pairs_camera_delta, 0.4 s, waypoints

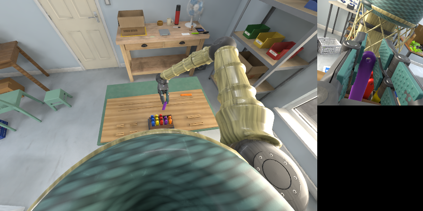R 50 -38 780, 14 84 -52, -98 6 -17, 21. Base. Head -15 57. Camera 859, 0 -55 -83

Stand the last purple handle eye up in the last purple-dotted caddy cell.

position x=-6 y=+2 z=-3 rotation rx=-1.0 ry=+2.9 rz=-1.9 grip=-21 | base forward=+0 left=+0 turn_left=+0.0
